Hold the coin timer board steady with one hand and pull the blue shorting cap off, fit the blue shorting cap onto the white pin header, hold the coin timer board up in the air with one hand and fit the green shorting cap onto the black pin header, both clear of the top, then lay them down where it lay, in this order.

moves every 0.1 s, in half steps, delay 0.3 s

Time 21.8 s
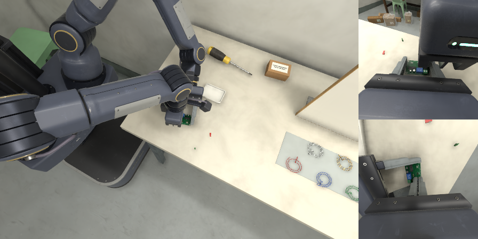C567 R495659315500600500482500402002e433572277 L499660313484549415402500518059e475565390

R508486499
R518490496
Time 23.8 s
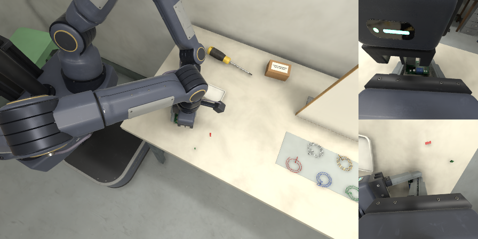C567 R504658313499600499482499402002e437578280 L499660313484549415402500518059e475565390

R497500499
hold
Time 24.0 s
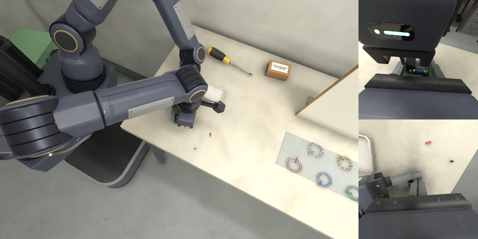C567 R504658313499600499482499402002e437578280 L499660313484549415402500518059e475565390

R497502499
R497506499
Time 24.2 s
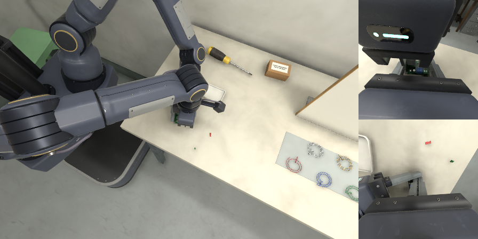C567 R504659313499600498482498402002e437578280 L499660313484549415402500518059e475565390

R497508499
R497508499
hold
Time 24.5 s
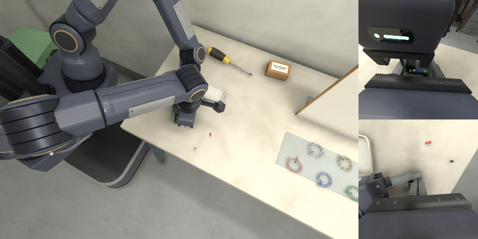C567 R504659313499600498482498402002e437578280 L499660313484549415402500518059e475565390

R497504499
hold
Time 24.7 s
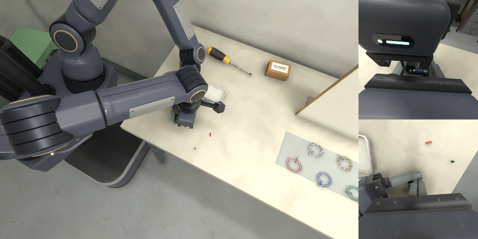C567 R504660313499600498482498402002e437578280 L499660313484549415402500518059e475565390

hold
R497502499
R497500499500500500510
R497500499500500500507
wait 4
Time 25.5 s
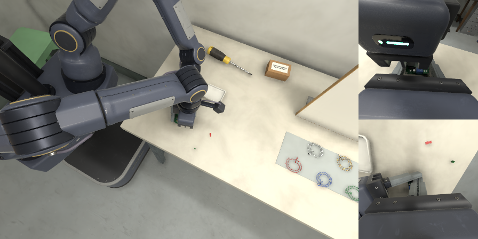C567 R504660313499600498482498402002e437578280 L499660313484549415402500518059e475565390

R498496501
R498488501
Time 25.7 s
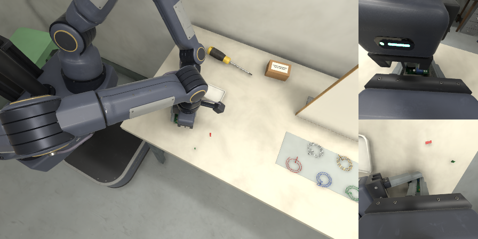C567 R504660313499600498482498402008e437578280 L499660313484549415402500518059e475565390

R497476499
R495462498499502498500
R494456496498504496500
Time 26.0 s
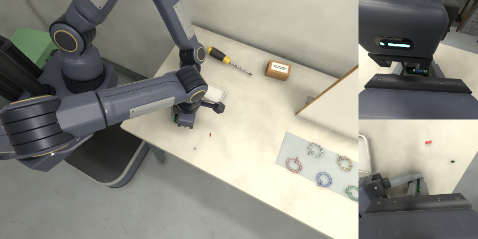C567 R504660313499600498482498402008e437578280 L499660313484549415402500518059e475565390

R501470487495514489500
R506486473491526484505
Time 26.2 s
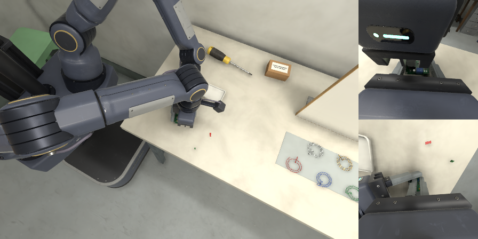C567 R504658313499600498482498402008e437577280 L499660313484549415402500518059e475565390

R508496468487530481500
R510496467487532480503
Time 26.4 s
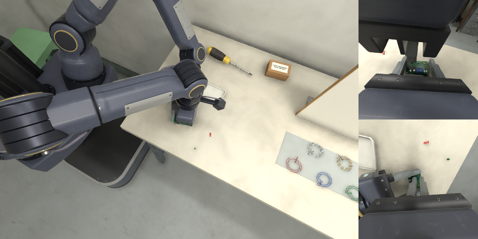C567 R503653313500600498481498402008e435575280 L499660313484549415402500518059e475565390

R510496467487532480500
R508496468487530481500
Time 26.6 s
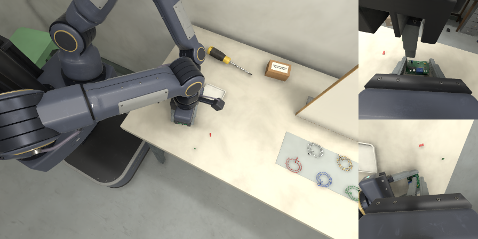C567 R504652311505600494472496404008e433572280 L499660313484549415402500518059e475565390

R507496466487530480500
R508496468487532480500
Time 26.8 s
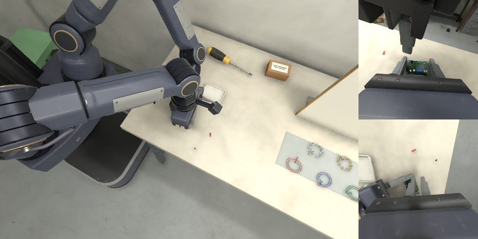C567 R505651307512599488461494408013e432569280 L499660313484549415402500518059e475565390

R508496468487532481500
R507496466486530482500
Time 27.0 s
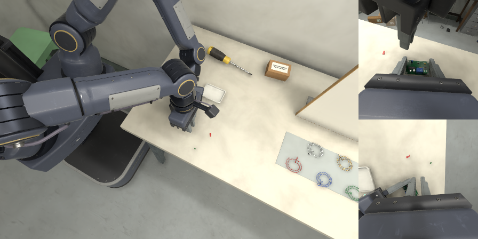C567 R506651304516597482450493414012e430567282 L499660313484549415402500518059e475565390

R507494466485530480500
R505494467487532480503
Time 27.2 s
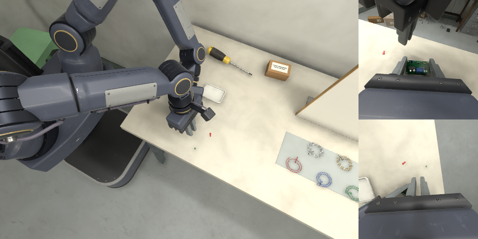C567 R507651301521595475440493420011e429566284 L499660313484549415402500518059e475565389

R505496467487532480500
R504500470487530481500
